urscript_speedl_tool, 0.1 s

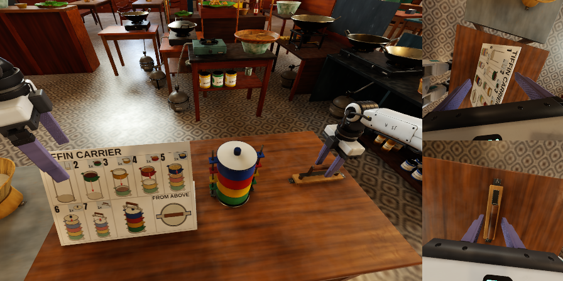R 440 550 442, 0 100 -1, 12 -1 -99, 52. L -364 321 295, 0 100 0, -51 0 86, 128. Base. Camera 1359, 0 68 74, 100 0 0

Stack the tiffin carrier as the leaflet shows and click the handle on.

speedl(in_tool([0.003, 0.003, 0.015, 0.00, 0.00, 0.00]), a=5) # right
rq_move(152) # right
speedl(in_tool([0.000, 0.000, 0.000, 0.00, 0.00, 0.00]), a=5) # left
rq_move(0) # left
set_base([0.000, 0.000, 0.00])
